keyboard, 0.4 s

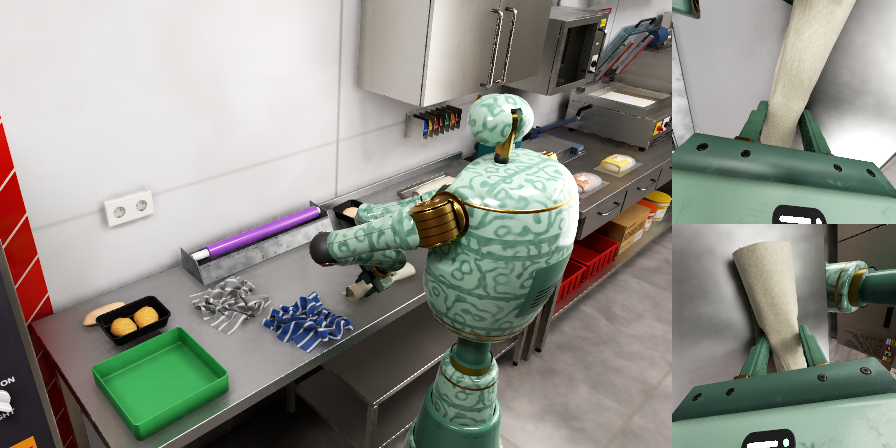R 208 1072 1608, 37 83 -42, 56 -56 -62, 41. L 121 1073 1524, -36 84 41, 56 54 -63, 44. Base. Camera 1105, 1 48 88, 100 -3 0

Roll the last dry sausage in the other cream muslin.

R> d1 r2 s2 z17 L> a1 f1 w1 j1 x3
